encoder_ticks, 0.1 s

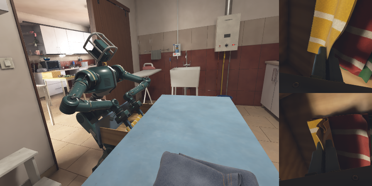R joints 63 63 -99 133 -159 70 -3, 400 -222 689, 58 0 -81, -81 0 -58, 3. L joints 72 13 -107 114 30 -91 19, 400 -4 686, 59 1 -81, -81 1 -59, 3. Torso joints 244. Base. Camera 848 -990 1172, -41 88 -25, 91 40 -8
2768,2764,920,3561,238,2840,2011,3,2866,2198,835,3344,2395,1012,2259,3,244,0,0,2048

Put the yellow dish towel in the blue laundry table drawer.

2757,2769,915,3567,243,2837,2013,0,2852,2195,833,3348,2402,1007,2263,0,244,0,0,2048
